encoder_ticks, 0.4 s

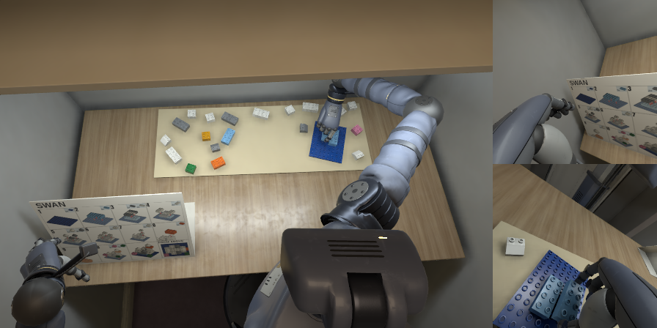R joints 32 86 -61 75 -59 88 42, 296 -547 60, -1 0 -100, -48 88 0, 38, tips 15 11 125, 14 83 125, 6 45 62, -10 43 56, -22 42 51. L joints 61 64 -34 119 66 -94 41, 503 314 340, 0 0 -100, -100 0 0, 96, tips 15 12 123, 21 -106 124, 4 -106 125, -13 -107 122, -28 -104 102. Torso joints 736. Camera 167 85 1098, 24 -29 -93, -74 -68 2
2408,3023,1354,2905,1377,3046,2520,38,15,11,125,14,83,125,6,45,62,-10,43,56,-22,42,51,2737,2782,1657,3406,2795,975,2514,96,15,12,123,21,-106,124,4,-106,125,-13,-107,122,-28,-104,102,736

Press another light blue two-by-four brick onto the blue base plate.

2397,3004,1347,2884,1373,3032,2507,23,17,42,118,18,53,120,6,45,62,-11,43,56,-21,41,51,2737,2782,1657,3406,2795,976,2514,96,15,12,123,21,-106,124,4,-106,125,-13,-107,122,-28,-104,102,736
